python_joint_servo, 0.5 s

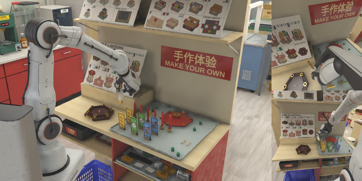R joints 29 2 121 27 31 4, 602 -167 204, 33 52 -79, 58 -77 -26, 8, tips 22 46 176, 22 85 178, 10 64 89, -14 61 79, -31 60 72. Torso joints 536. Base. Camera -814 -572 831, 90 21 -39, 22 -97 0
arm.servo_j([0.515, 0.026, 2.103, 0.471, 0.546, 0.078])
arm.gripper.move(0.008)
arm.move_thumb(0.022, 0.046, 0.176)
arm.move_index(0.022, 0.085, 0.178)
arm.move_middle(0.010, 0.064, 0.089)
arm.move_ring(-0.014, 0.061, 0.079)
arm.move_little(-0.031, 0.060, 0.072)
torso.move(0.536)
base.move(0.000, 0.000, 0.000)

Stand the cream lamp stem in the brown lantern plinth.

arm.servo_j([0.459, 0.041, 2.227, 1.344, 0.599, -0.821])
arm.gripper.move(0.000)
arm.move_thumb(0.024, 0.068, 0.168)
arm.move_index(0.026, 0.062, 0.169)
arm.move_middle(0.009, 0.063, 0.089)
arm.move_ring(-0.014, 0.062, 0.079)
arm.move_little(-0.030, 0.059, 0.072)
